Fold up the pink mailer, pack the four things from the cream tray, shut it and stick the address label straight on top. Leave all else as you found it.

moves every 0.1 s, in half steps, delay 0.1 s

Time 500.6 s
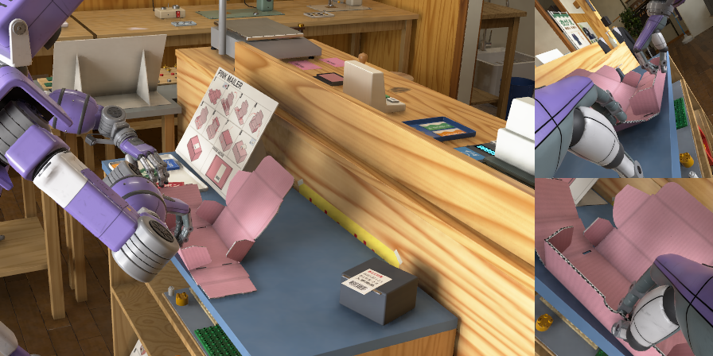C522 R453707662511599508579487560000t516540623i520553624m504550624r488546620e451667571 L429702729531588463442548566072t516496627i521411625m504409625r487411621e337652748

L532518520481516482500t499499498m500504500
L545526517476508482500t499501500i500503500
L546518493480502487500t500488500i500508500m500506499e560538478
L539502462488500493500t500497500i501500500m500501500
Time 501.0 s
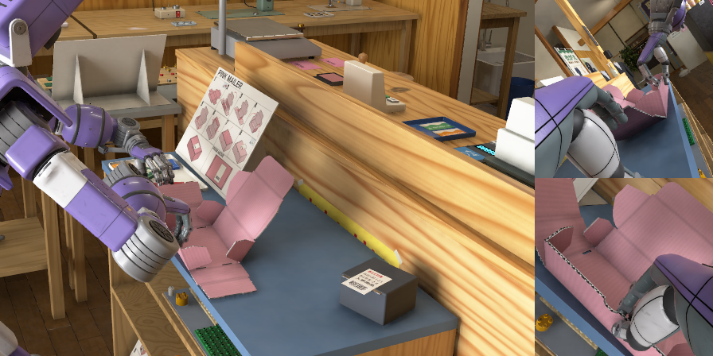C522 R453707662511599508579487560000t516540623i520553624m504550624r488546620e451667571 L436705732537576447456565562066t515496625i521415625m504415625r487414621e350663743

L531486443495500496500t500493500i500503500m500502500
L525482438497500498500t500503499i500495500m500497500
L525478438497500498500t500502500i500497500m500498500
L525476441497500498500
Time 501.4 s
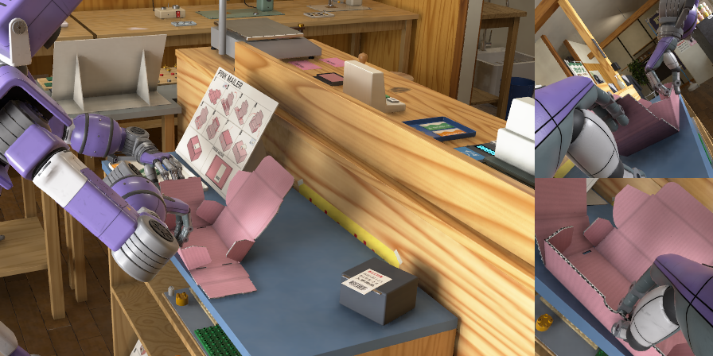C522 R453707662511599508579487560000t516540623i520553624m504550624r488546620e451667571 L443702720539573444458568560059t515490624i521416625m504416625r487414621e350664741

Rt497531483m502485490r500500501 L525476438497500498500t500501500e501504498
L525482438497498498500e504504498
L526490437
Rt497531484r500502501 L527496435498500499500
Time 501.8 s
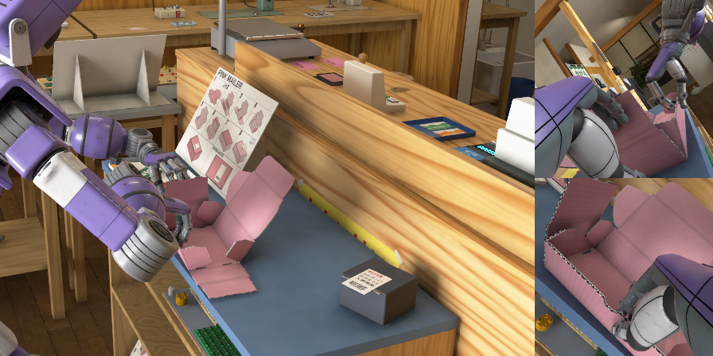C522 R453707662511599508579487560000t515540623i520553624m504550624r488546621e451667571 L448698707541571443459570558062t515492624i521415625m504415625r487414621e351666741

L527504435498504499500
L530508435498506499500
Rr500498499 L529510436500506500500
L527510435i500498500e528512486
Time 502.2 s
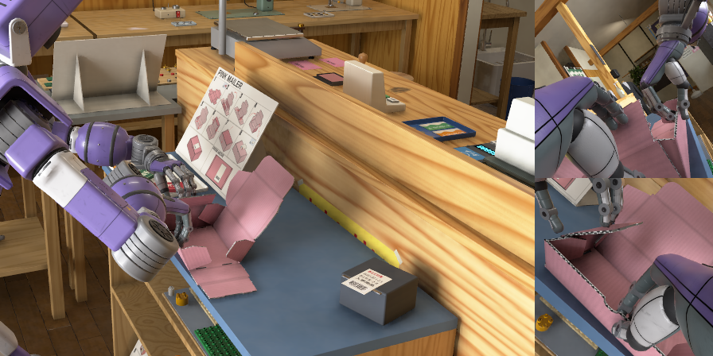C522 R453707662511599508579487559000t515540623i520553624m504550624r488548622e451667571 L453699694540570441461571558062t515492624i521415625m504415625r487414621e357670737

L518508453
hold
L503508487t505496501
L502508491t505490501i500504500m500502500
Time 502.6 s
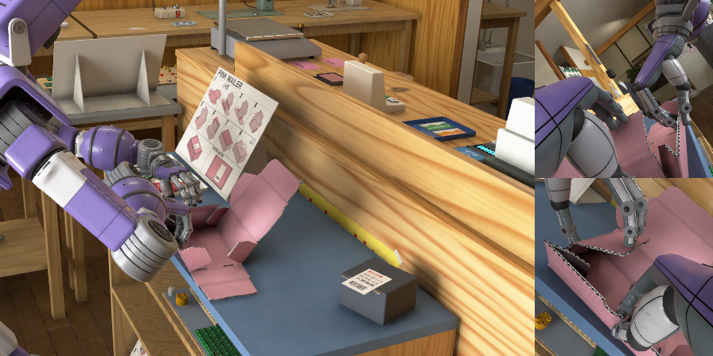C522 R453707661511599507580487559000t515538623i520553624m504549624r488546621e451666570 L456699688539572442461570560068t511497624i521413625m504415625r487414621e359670737

L491502518t505486501i500507500m500503500r500506500
L476494557t505489501i500505500m500502500
L467486588t503490500i500504500r500499500
L462484605500496500500t501502500i500499500r500498500e466468527
